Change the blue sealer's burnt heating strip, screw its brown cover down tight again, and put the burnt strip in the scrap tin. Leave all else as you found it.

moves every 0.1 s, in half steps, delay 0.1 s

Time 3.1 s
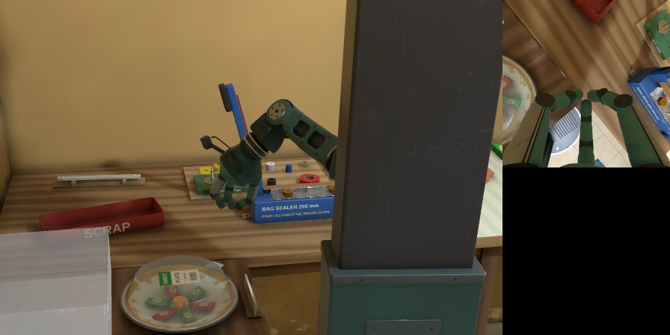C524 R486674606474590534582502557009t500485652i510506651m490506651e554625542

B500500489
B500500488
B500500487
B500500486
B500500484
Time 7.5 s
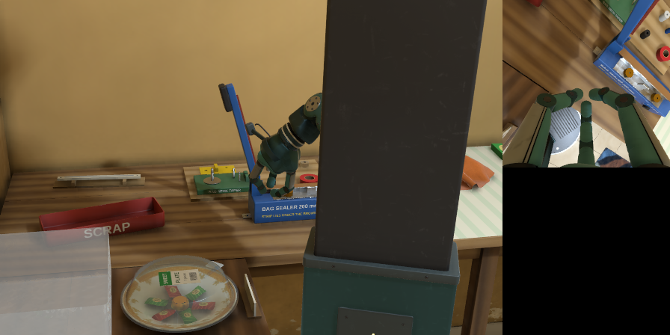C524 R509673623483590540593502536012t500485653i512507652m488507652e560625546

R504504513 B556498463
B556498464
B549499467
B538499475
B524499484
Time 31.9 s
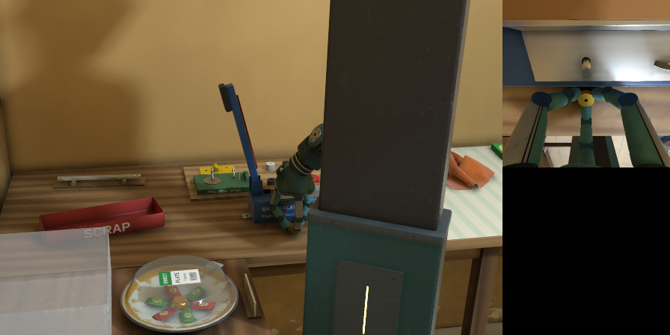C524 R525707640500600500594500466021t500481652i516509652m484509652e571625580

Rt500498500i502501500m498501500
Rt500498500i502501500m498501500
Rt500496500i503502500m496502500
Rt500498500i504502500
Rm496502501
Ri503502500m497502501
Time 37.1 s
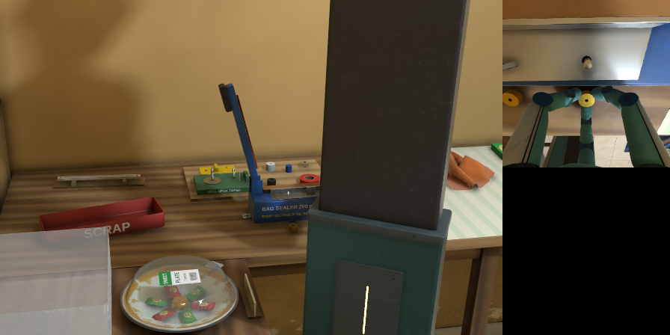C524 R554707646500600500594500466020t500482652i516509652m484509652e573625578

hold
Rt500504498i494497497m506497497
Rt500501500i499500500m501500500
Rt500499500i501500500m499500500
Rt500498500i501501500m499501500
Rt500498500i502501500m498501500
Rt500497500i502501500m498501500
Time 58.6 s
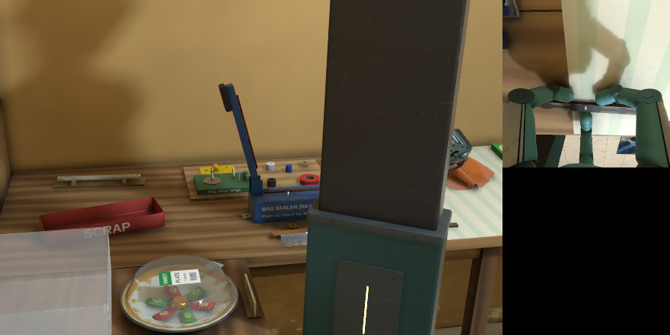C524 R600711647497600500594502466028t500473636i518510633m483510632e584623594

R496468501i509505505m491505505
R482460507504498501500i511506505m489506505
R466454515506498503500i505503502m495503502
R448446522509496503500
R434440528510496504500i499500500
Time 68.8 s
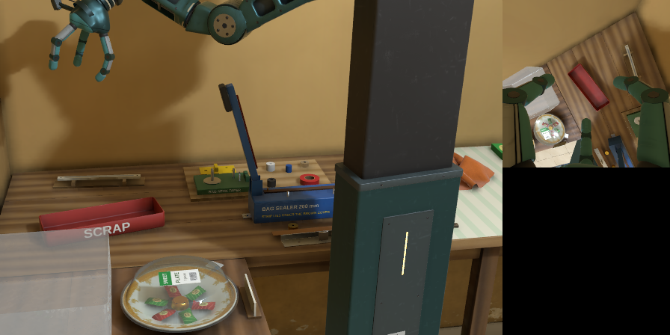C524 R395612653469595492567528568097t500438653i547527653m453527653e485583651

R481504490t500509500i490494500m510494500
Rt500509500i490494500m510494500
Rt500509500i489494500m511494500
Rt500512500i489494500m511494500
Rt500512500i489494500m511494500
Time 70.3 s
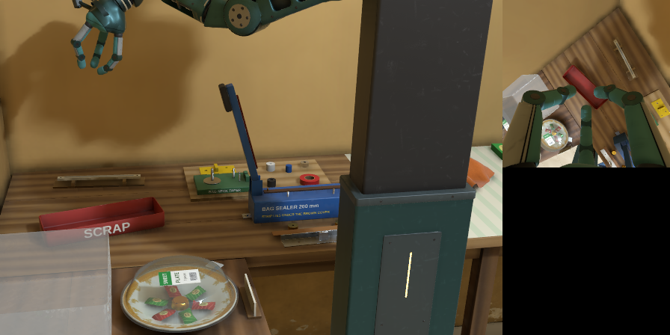C524 R407612661466594498578530555033t500472652i520512652m480512652e497578643

R494506509 B483500478
B499500495
R497504506 B517500505
B534500509
B545500510
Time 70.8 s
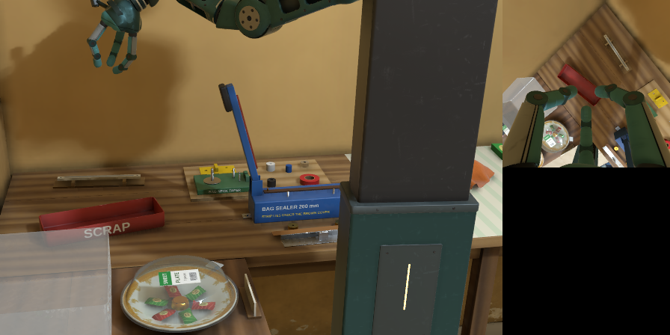C524 R412613665466594500581530550033t500475653i522512652m478512652e502578642

B550500512
B547500512
B537500511
B521500507
hold
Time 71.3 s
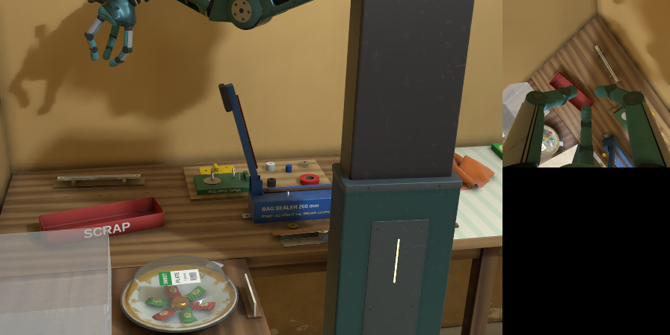C524 R406614685466594498579530553033t500475653i522512652m478512652e497578663

hold
B500500500
B502500500
B504500501
B505500501
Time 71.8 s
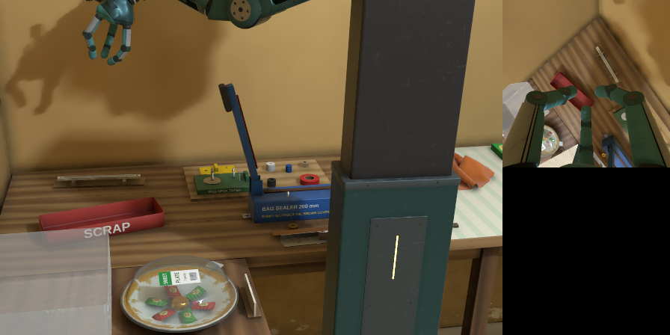C524 R406612683466594499579530554033t500475653i522512652m478512652e496578664

B506500502
B506500502
R501496493 B507500502
B508500502
B508500503
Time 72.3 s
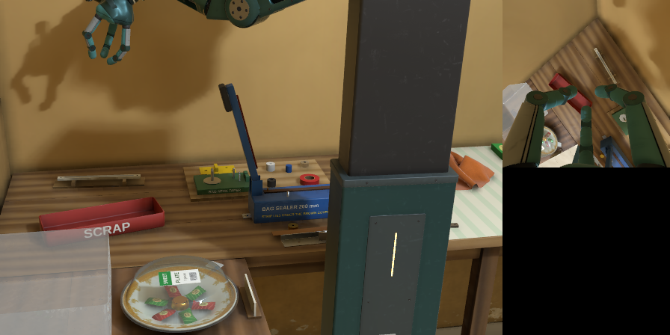C524 R405613686466594498579530554033t500475653i522512652m478512652e495578667

B509500503
B510500503
B510500503
B510500503
B510500503
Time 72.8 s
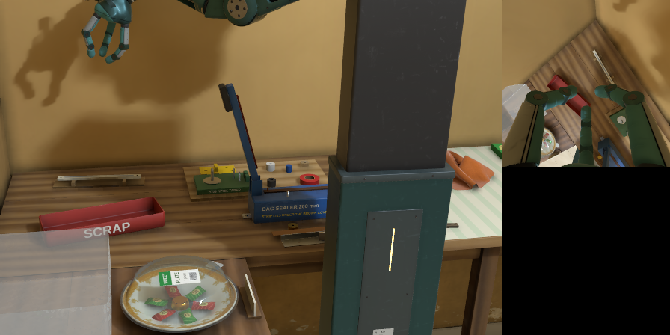C524 R403613690466594498578530555033t500475653i522512652m478512652e494578671

B511500503
B511500503
B511500503
B511500503
B511500504
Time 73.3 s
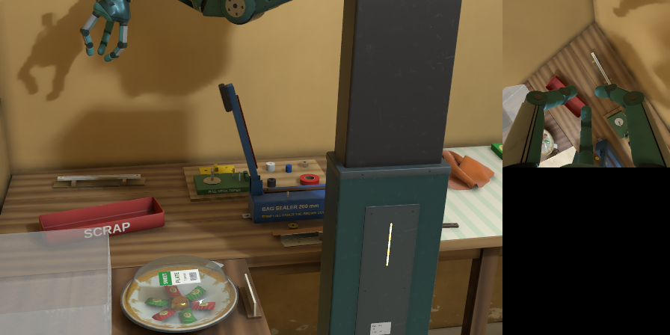C524 R402613694466594497578530555033t500475653i522512652m478512652e493578676

B510500504
B510500503
B510500502
B509500502
B509500503
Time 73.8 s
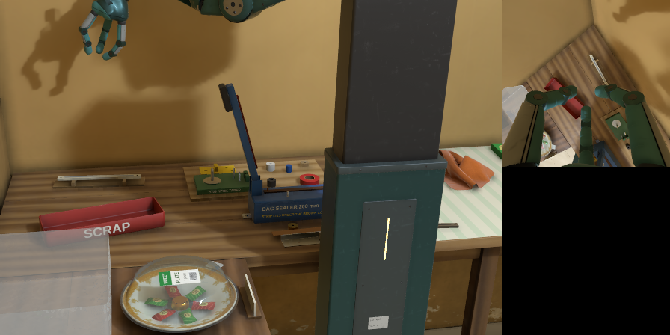C524 R400613697466594497577530556033t500475653i522512652m478512652e491578681

B508500503
B508500502
B507500502
B506500502
B505500502
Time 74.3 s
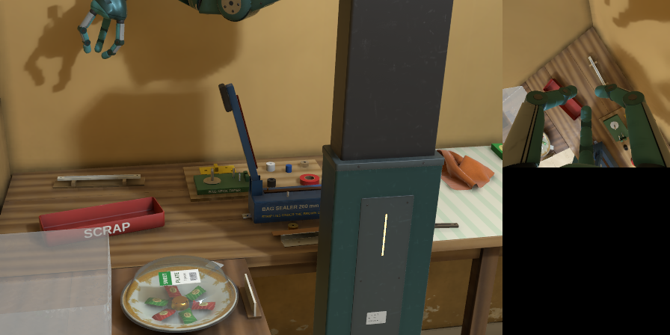C524 R399613700466594497576530557033t500475653i522512652m478512652e490578684

B504500501
B504500501
hold
B502500500
hold
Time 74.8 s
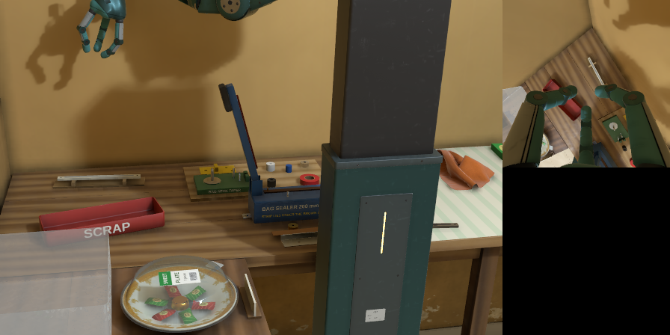C524 R398613702466594496576530558033t500475653i522512652m478512652e489578686

hold
hold
hold
hold
hold
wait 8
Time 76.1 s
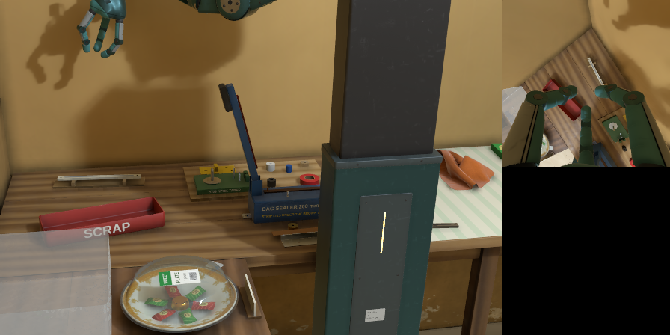C524 R398613702466594496576530557033t500475653i522512652m478512652e489578686

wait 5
R500504500
R500510500e500510500
R500518500e500520500
R500526500e500528500
R500532500e500534500
R500540500e500540500
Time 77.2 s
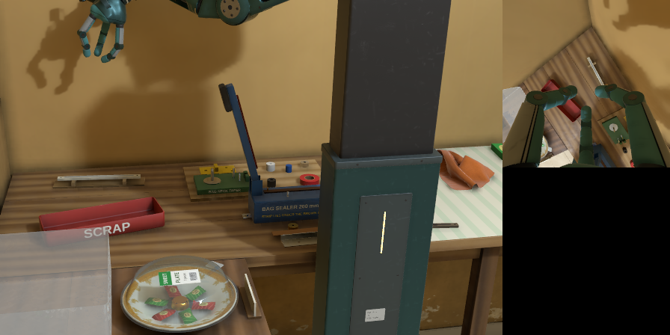C524 R398617702466594496576530557033t500475653i522512652m478512652e489582686

R500546500e500544500
R500552500e501546499
R501550501e501546499
R501546501e500544500
R500542500e500544500
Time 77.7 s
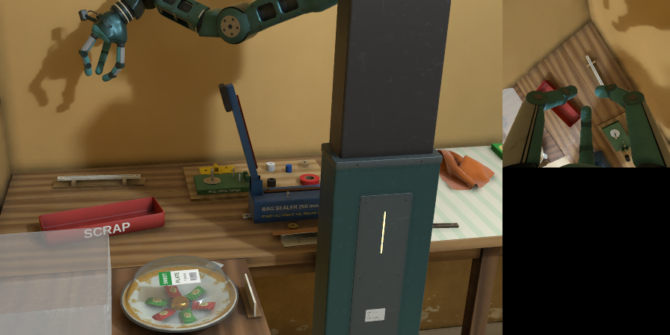C524 R398630702466594496576530557033t500475653i522512652m478512652e490594686

R500544500e500544500
R500542500e500542500
R500542500e500542500
R500542500e500544500
R500544500e500546500
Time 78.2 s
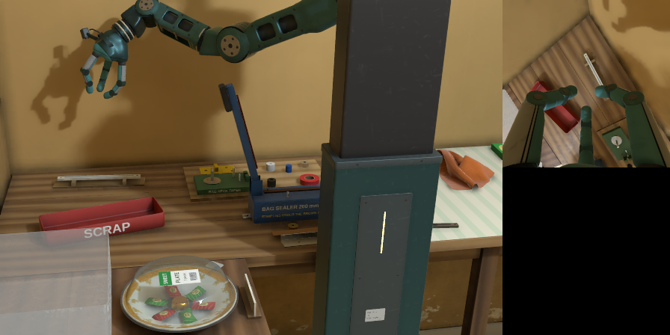C524 R398642702466594496576530557033t500475653i522512652m478512652e490605686

R500544500e500546500
R500546500e500546500
R501546499e500546500
R501542499e500544500
R501540501e500542500
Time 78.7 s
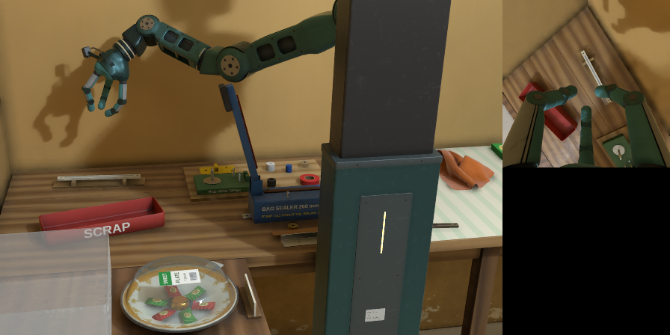C524 R398654702466594496576530557033t500475653i522512652m478512652e490618686

R501542501e500542500
R500540500e500540500
R500538500e500540500
R500538500e500540500
R500542500e500542500
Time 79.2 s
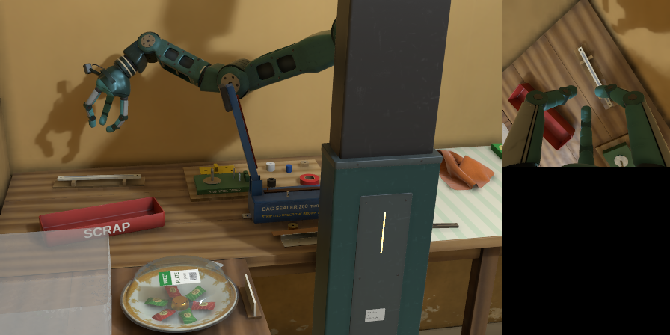C524 R398665702466594496576530557033t500475653i522512652m478512652e490629686

R500542500e500542500
R500540500e500542500
R500542500e500542500
R500542500e500542500
R500544500e500542500
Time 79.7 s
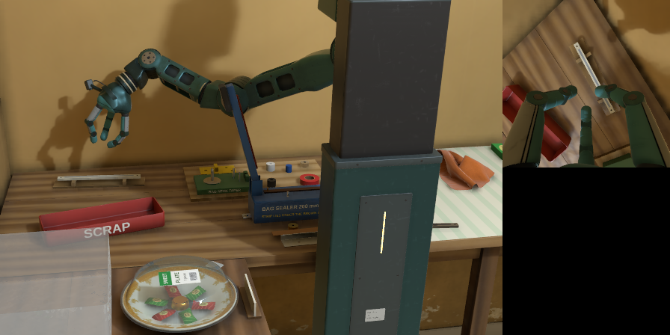C524 R398676702466594496576530557033t500475653i522512652m478512652e490640686

R500542500e500542500
R500540500e500542500
R500540500e500542500
R501536501e500542500
R501528501e499538501
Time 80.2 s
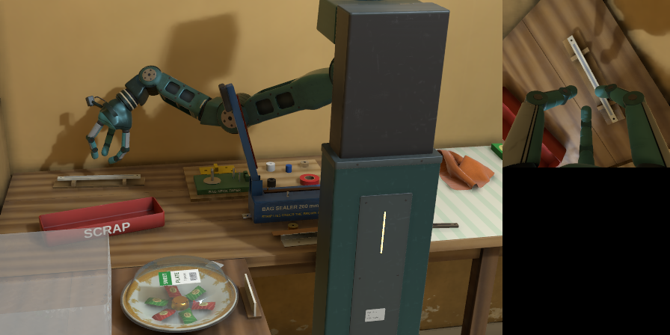C524 R398687702466594496576530557033t500475653i522512652m478512652e489652686

R500520500e500526500
R500512500e500514500
hold
R501502499
hold
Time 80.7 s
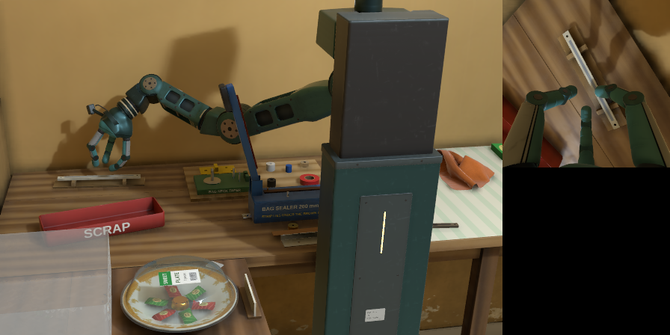C524 R398692702466594496576530557033t500475653i522512652m478512652e489658687

hold
hold
R493516504
R486532509
R486538509
R490536504
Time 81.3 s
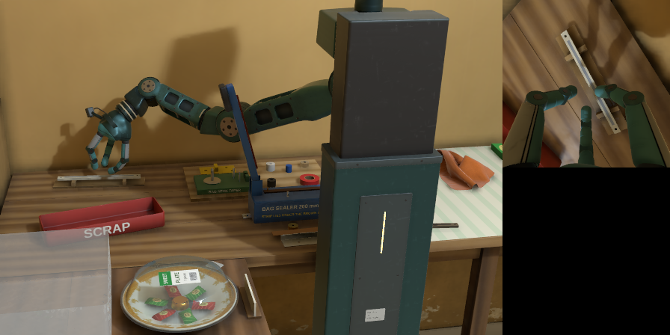C524 R397696703466594496576530557033t500475653i522512652m478512652e489656687

R496532501
R500526500501498501500
hold
R500506500500500500500
hold
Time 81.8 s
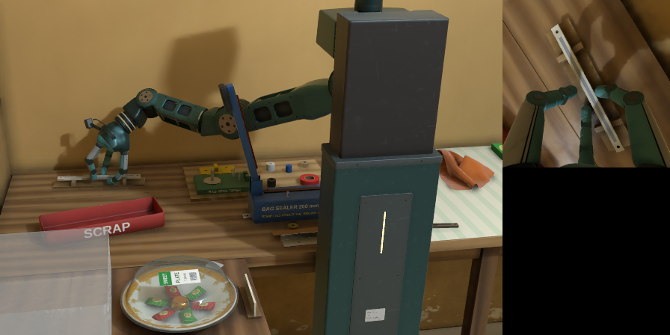C524 R395703703466594496576530558033t500475653i522512652m478512652e488655687

R500500500
Rt500503500i498499501m502499501
Rt500505500i497498501m503498501
Rt500505500i496498500m504498500
Rt500505500i495497500m505497500
Rt500505500i495497500m505497500
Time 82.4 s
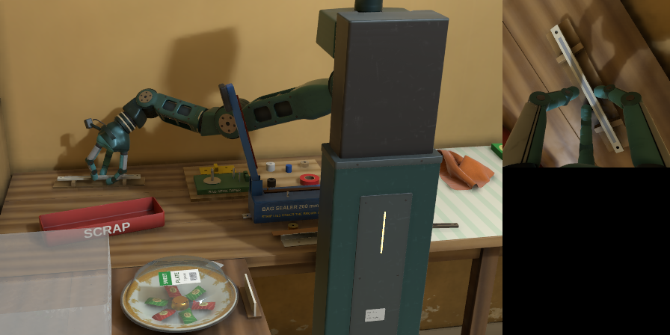C524 R395703703466594496576530558027t500479653i519511653m481511653e488654687

Rt500505500i495497500m505497500
Rt500505500i499499500m505497500
Rt500506500m506497499
Rt500500499m506496499
Ri499499499m504498499
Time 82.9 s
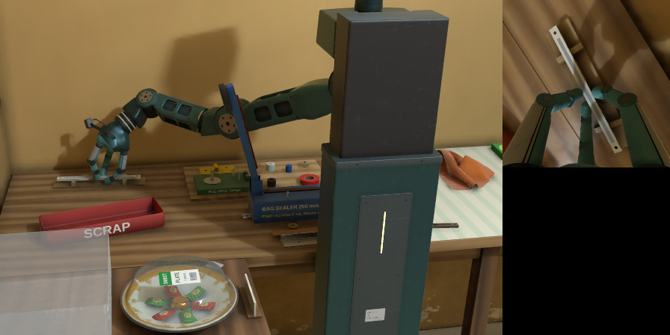C524 R395703703466594496576530558017t500486653i517510654m486508654e488654687

Rt500504498i492495496m505497497
Rt500507498i489494495m508495495
Rt500507498
hold
Rt500503499i491495496m505497497
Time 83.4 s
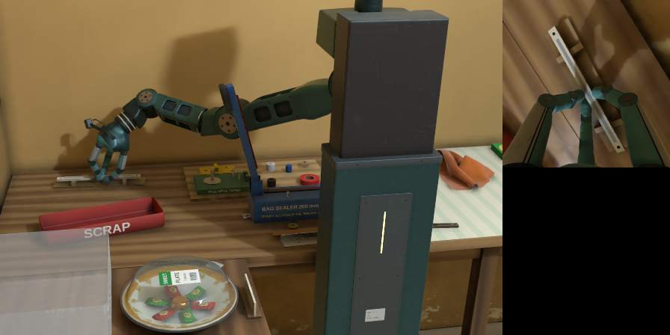C524 R395703703466594496576530558012t500489652i517510653m489506652e488654687

Rt500502499i492496497m504498498
R500502500m504498498
Rm504498498
Rm504499498
hold
R500504500
Ri491496496m504499498
Ri491495496m504499498
Rt500503499i490495496m505499498
Ri489495496m506499498
Rt500504498i489495495m506499497
Ri489495495m506499497
R500506500i489495495m506499498
Ri489495495m506499498
Rt500503499i489495495m506499498
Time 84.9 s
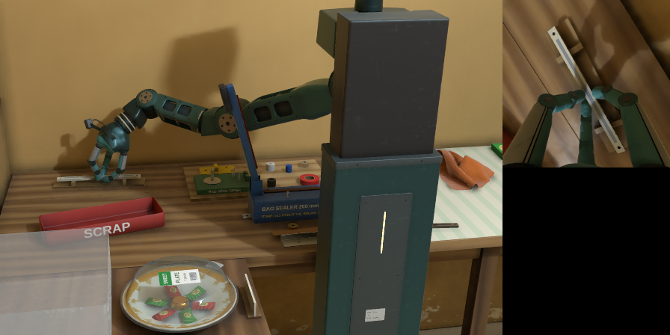C524 R395703703466594497576530558012t500489651i517510653m489506652e488654687

Ri489495495m506499498
R500502500i489495495m506500498
R503492500i488495495m506500498
R503480500i488495495m506500498
R509468503t500502499i490496496m505500498
R518466504t500501500i491497496m505500498
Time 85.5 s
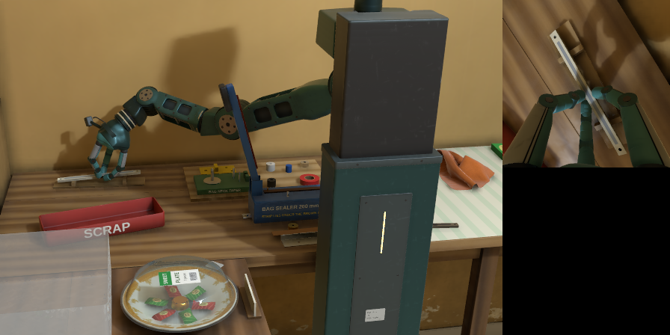C524 R396701703466594496576530558011t500490651i517510653m489506652e488655687

R526470505i491497496m505499498
R526472505i491497496m505499498
R520482503i491497496m505499497
R511490503i491497496m505499497
R504496501i491497496m505499497
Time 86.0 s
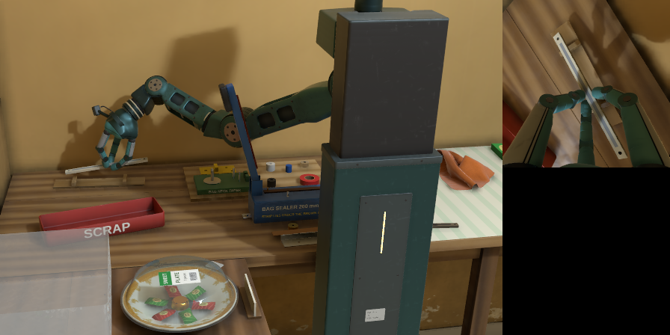C524 R401694704466594496576530558012t500490652i517510653m489506652e491660688

Ri491497496m505499498
R500498500i491497496m505499498
Ri491497496m505499498
Ri491497496m505499498
Ri491497496m505499498
Ri491497496m505499498
R501496499i491497496m505499498
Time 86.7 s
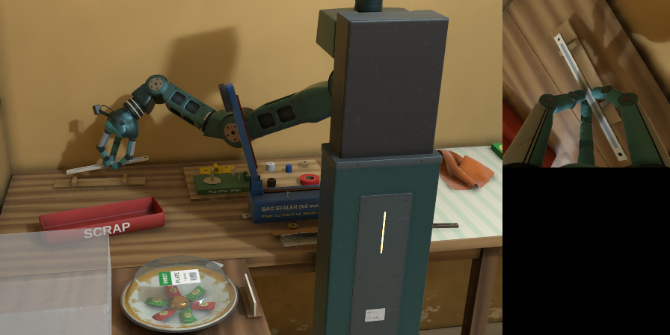C524 R401693705466594496576530558012t500490652i517510653m489506652e492661688

R501488499i491497497m505499498e501490499
R500480500i491497497m505499498e500478500
R500472500i491497497m505499498e500470500
R501466501i491497496m505499498e500466500
R501458501i491497496m505499498e500462500
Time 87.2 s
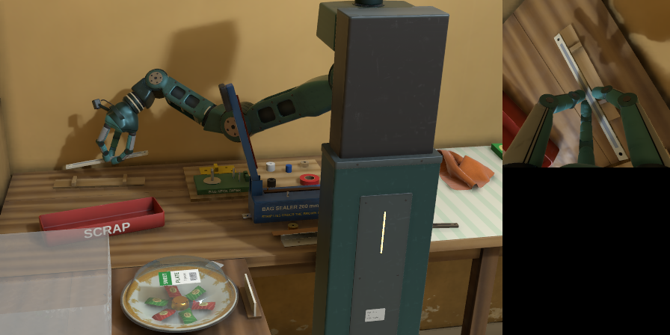C524 R402688704466594496576530558012t500490652i517510653m489506652e492657688

R500452500i491497496m505499498e500458500
R500448500t500501499i491497496m505499498e497456500
R500458500i491498496m505499498e500460500
R500464500i491498496m505499498e501462499
R500460500i491498496m505499498e500460500
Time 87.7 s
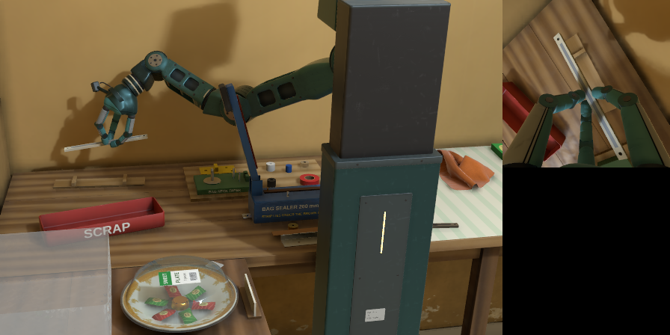C524 R402677705466594497576530558012t500489651i517510653m489506652e491646688

R500460500i491498497m505499498e500460500
R500460500i491498497m505499498e500462500
R501464499i491498497m505499498e501464499
R500462500i490497496m505499498e501462499
R500462500i490497496m505499498e500460500
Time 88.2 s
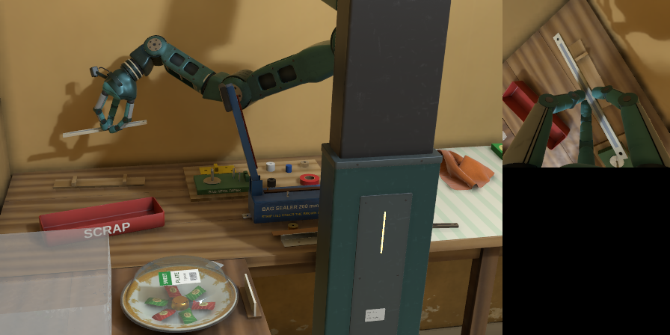C524 R402666704466594496576530558012t500489651i517510653m489506652e491635688

R500460500i491498496m505499498e500460500
R501460501i491498496m505499498e501462499
R501462501i491498496m505499498e500462500
R500462500i491498497m505499498e500462500
R500460500i491498497m505499498e500462500
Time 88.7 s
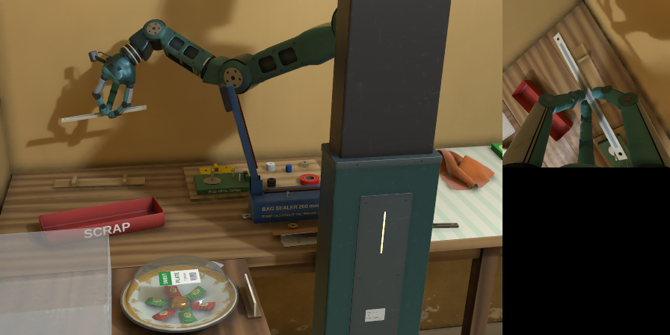C524 R402656705466594497576530558012t500489651i517510653m489506652e491625688

R501460499i491498497m505499498e500462500
R500460500i490497496m505499498e501460499
R500462500i491497496m505499498e501460499
R500458500i491498497m505499498e500460500
R500460500i491498497m505499498e500462500
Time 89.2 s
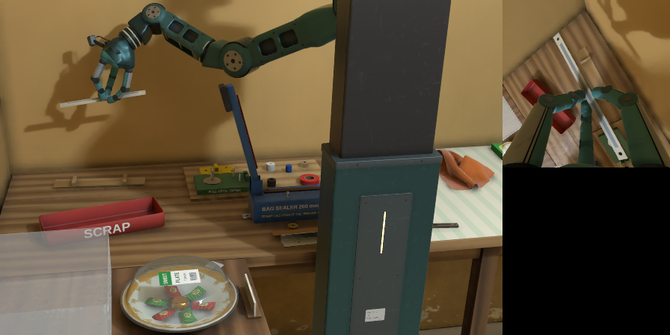C524 R402646705466594497576530558012t500489651i517510653m489506652e491614688

R500464500i491498497m505499498e501464499
R500464500i490497496m505499498e501462499
R500460500i491497496m505499498e500460500
R500460500i491498496m505499498e500462500
R503462500i491498497m505499498e500464500
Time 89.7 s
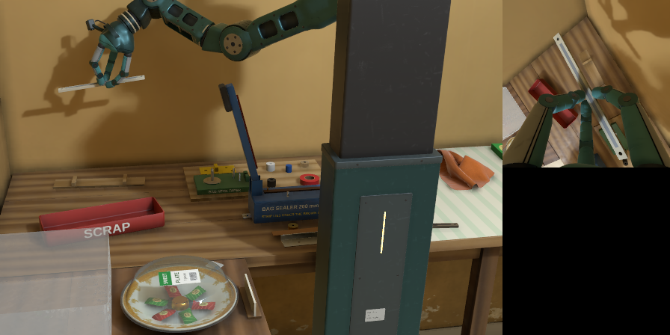C524 R401634704466594496576530558012t500489651i517510653m489506652e491603688

R503462500i491498497m505499498e501462499
R500458500i491498497m505499498e500458500
R500458500i490497496m505499498e500458500
R500458500i491497496m505499498e500458500
R500460500i491498496m505499498e500458500
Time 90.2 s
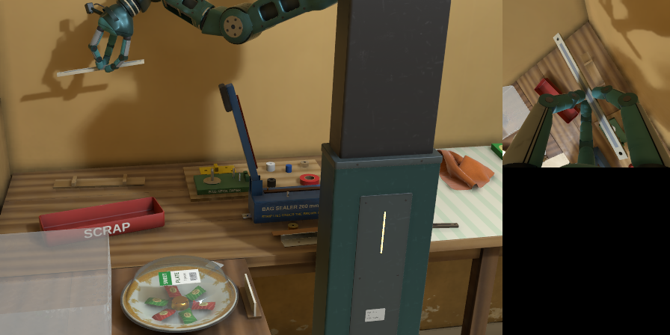C524 R402624704466594496576530558012t500489651i517510653m489506652e491593688

R500460500i491498497m505499498e500460500
R500466500i491498497m505499498e501464499
R500474500i491498497m505499498e501468499
R500482500i490497496m505499498e501476499
Ri491497496m505499498e501488499
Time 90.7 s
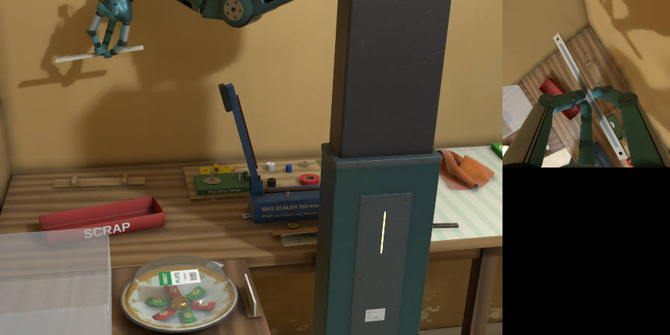C524 R401615704466594497576530558012t500489651i517510653m489506652e492583688

Ri491498496m505499498
R501498501i491498496m505499498
Ri491498497m505499498
Ri491498497m505499498
Ri491498497m505499498
